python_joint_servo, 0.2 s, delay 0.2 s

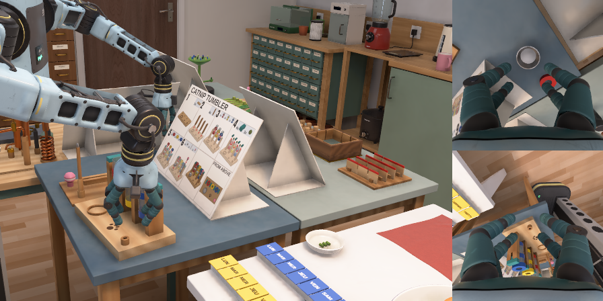R joints 71 90 -94 120 91 -70 -152, 332 -339 171, -10 19 -98, -100 -1 10, 36, tips 18 -26 131, 19 26 131, -19 26 131, -19 -26 131. L joints 67 74 -96 93 -98 63 89, 422 417 94, -1 -1 -100, 38 92 -1, 50, tips 19 33 131, 19 -33 131, -19 -33 131, -19 33 131. Torso joints 795. Base. Camera 361 -1252 661, 16 92 -36, 99 -16 4
right.servo_j([1.243, 1.573, -1.635, 2.102, 1.590, -1.223, -2.655])
right.gripper.move(0.036)
right.move_thumb(0.018, -0.026, 0.131)
right.move_index(0.019, 0.026, 0.131)
right.move_middle(-0.019, 0.026, 0.131)
right.move_ring(-0.019, -0.026, 0.131)
left.servo_j([1.168, 1.290, -1.674, 1.623, -1.708, 1.093, 1.548])
left.gripper.move(0.050)
left.move_thumb(0.019, 0.033, 0.131)
left.move_index(0.019, -0.033, 0.131)
left.move_middle(-0.019, -0.033, 0.131)
left.move_ring(-0.019, 0.033, 0.131)
torso.move(0.795)
base.move(0.000, 0.000, 0.000)

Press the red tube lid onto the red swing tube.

right.servo_j([1.243, 1.575, -1.635, 2.105, 1.590, -1.222, -2.655])
right.move_thumb(0.018, -0.027, 0.131)
right.move_ring(-0.019, -0.025, 0.131)
left.servo_j([1.127, 0.968, -1.634, 1.060, -1.585, 1.071, 1.359])
left.gripper.move(0.049)
